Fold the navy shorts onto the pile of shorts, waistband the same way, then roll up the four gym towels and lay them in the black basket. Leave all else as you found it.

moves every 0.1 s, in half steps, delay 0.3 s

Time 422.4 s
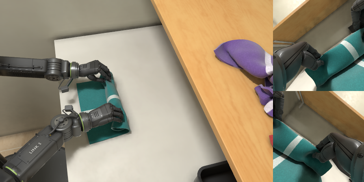C554 R491696368564569535566428523006t513524604i519542606m502543608r489542604l477540592e413663284 L480695405573569502432572486001t514471603i518458606m502457607r489460603l477460592e363661397

R460514489499500504500 L460514489500500506500
R462514489496500509500 L462514489499502511500
R467516490495498512500 L467516490499502513500
R473514492495498512500 L473516492498502515500
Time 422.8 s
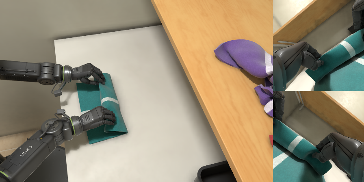C554 R485698366565568535565427522006t513524604i519542606m502543608r489542604l477540592e410662282 L474697403574568502433573486001t514471603i519457606m502457607r489460603l477460592e358659393

R482514494495498512500 L480516495499500513500
R489512497496500509500 L487512497499500511500
R493508498498500507500
L498502499
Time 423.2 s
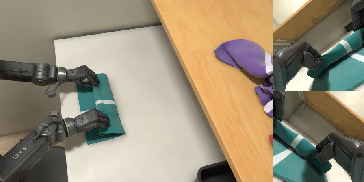C554 R480700365560572534569432524006t513524604i519542606m503542608r489542604l477540592e405662280 L469700402569573501428568486001t514471603i519458606m502457607r489460603l477460592e354658393

Rr502491495
hold
hold
Rr502494497
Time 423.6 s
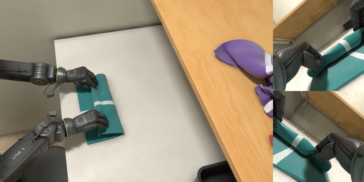C554 R478701364557575533571434526006t513523604i519542605m503542608r489541604l477540592e404662280 L467701402566575501426566486001t514471603i518458606m502457607r489460603l477460592e353657394

hold
R500500500503502495500 L500498500501500496500
R500498500505502488500 L500496500501500487500
R504496501508502482500 L502494501503498479500
R509494502510502475500 L507494502502498475500
R516494504511502477500 L515494502502498477500
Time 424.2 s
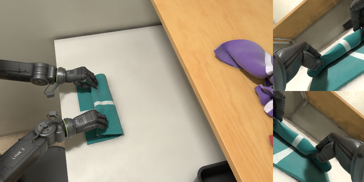C554 R478702364558575533571434525006t513523604i519542606m503542607r489539603l477540592e404662280 L467701402566575501426566486001t514471603i518458606m502457607r489460603l477460592e353657393

R522494505508500483500 L522496505502498483500
R524496506 L524498506
R523498509501500498500i495473484 L525498508i495527484
R518498508 L520500505500500500500
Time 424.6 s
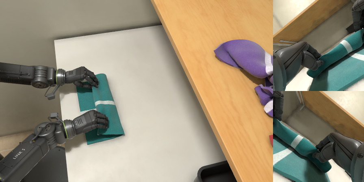C554 R480701365566566535563426521006t513524604i519543606m503542608r489539603l477540592e407662280 L469700402575566502434574486001t514471603i519457606m502457607r489460603l477460592e354658391

R514500507 L514500505500500502500
R509500502 L509500502t505461476
R504500501500500500500
R502500500
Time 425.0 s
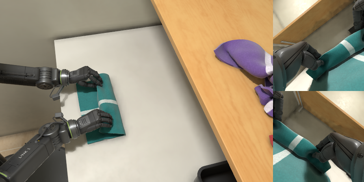C554 R484700366568564537561423520006t513524604i519543606m503542608r489539603l477540592e410662282 L473700403577563503437577486001t514471603i519457606m502457608r489460603l477460592e358659390

hold
hold
hold
hold
